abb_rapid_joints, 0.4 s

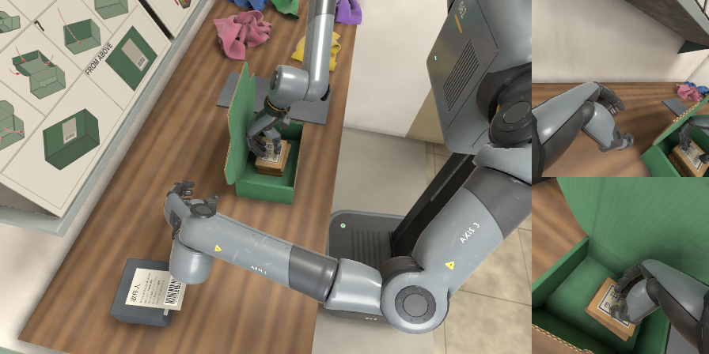R joints 75 45 -102 114 50 -60 105, 472 -13 64, -33 9 -94, 94 -5 -33, 24, tips 17 25 124, 25 65 124, 6 66 123, -14 68 121. L joints 27 46 -23 80 105 -57 3, 608 184 127, -28 -77 -58, -95 31 5, 47, tips 17 -15 124, 26 -79 125, 6 -78 124, -15 -79 121. Torso joints 696. Base. Camera 424 581 808, 5 -56 -83, -99 -11 2
T_ROB_R: MoveAbsJ [75.4,45.0,-102.4,114.0,49.6,-60.3,104.7], vmax, fine, tool0;
T_ROB_R: g_MoveTo 23.7;
T_ROB_R: Set_thumb [16.7,24.9,123.8];
T_ROB_R: Set_index [25.1,64.7,123.6];
T_ROB_R: Set_middle [5.6,65.6,123.1];
T_ROB_R: Set_ring [-14.5,68.1,120.5];
T_ROB_L: MoveAbsJ [27.0,45.9,-23.3,79.6,105.0,-57.3,2.5], vmax, fine, tool0;
T_ROB_L: g_MoveTo 46.9;
T_ROB_L: Set_thumb [17.0,-15.1,123.6];
T_ROB_L: Set_index [26.4,-78.6,124.6];
T_ROB_L: Set_middle [5.6,-78.5,124.5];
T_ROB_L: Set_ring [-15.4,-78.7,121.0];
Set_torso [695.9];
Set_base [0.0,0.0,0.0];

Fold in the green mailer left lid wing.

T_ROB_R: MoveAbsJ [74.9,44.5,-102.7,113.2,50.0,-59.8,104.4], vmax, fine, tool0;
T_ROB_R: g_MoveTo 33.3;
T_ROB_R: Set_thumb [16.6,25.1,123.8];
T_ROB_R: Set_index [26.2,74.9,125.7];
T_ROB_R: Set_middle [5.6,74.2,126.3];
T_ROB_R: Set_ring [-14.5,70.4,120.9];
T_ROB_L: MoveAbsJ [27.7,45.5,-23.4,78.5,105.0,-57.6,2.3], vmax, fine, tool0;
T_ROB_L: g_MoveTo 47.1;
T_ROB_L: Set_thumb [17.1,-14.3,123.6];
T_ROB_L: Set_index [26.2,-78.8,124.6];
T_ROB_L: Set_middle [5.6,-78.6,124.5];
T_ROB_L: Set_ring [-15.8,-78.6,120.9];
Set_base [-0.1,0.0,0.0];
